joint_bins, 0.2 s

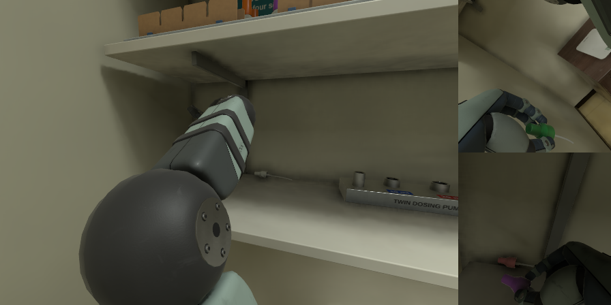R joints 161 -10 -92 86 -33 -40 78, 300 -604 773, 55 -30 -78, -37 -92 9, 7, tips 13 24 104, 13 51 106, 5 38 53, -8 35 48. L joints 126 35 95 133 49 -22 -54, 292 -12 474, 1 0 -100, -9 100 0, 14, tips 13 -24 104, 20 -51 105, 5 -51 105, -8 -36 47. Torso joints 836. Base. Head -70 10. Camera 84 -87 891, 34 -93 -17, -94 -34 0

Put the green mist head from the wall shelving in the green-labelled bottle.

131 121 124 136 126 127 124 0 128 128 128 128 128 128 128 128 128 128 128 128 128 128 128 128 128 128 128 0 128 128 128 128 128 128 128 128 128 128 128 128 128 128 128 128 128 128
